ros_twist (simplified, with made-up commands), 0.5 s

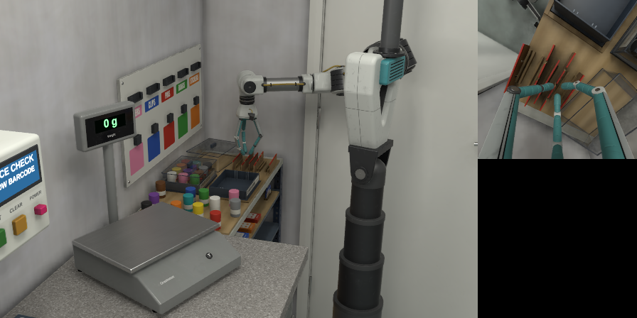R 634 -287 76, 0 0 -100, 95 30 0, 19, tips 0 -15 200, 14 8 200, -14 8 200. Base. Camera -602 1605 878, 52 -78 -35, -83 -56 0

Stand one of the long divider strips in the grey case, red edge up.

twist: {linear: {x: -0.002, y: 0.001, z: -0.004}, angular: {x: 0.01, y: 0.01, z: 0.00}}
gripper: {position: 0.018}
thumb: {thumb_x: 0.000, thumb_y: 0.000, thumb_z: 0.000}
index: {index_x: 0.000, index_y: 0.000, index_z: 0.000}
middle: {middle_x: 0.000, middle_y: 0.000, middle_z: 0.000}
cmd_vel: {linear: {x: 0.000, y: 0.000}, angular: {z: 0.000}}
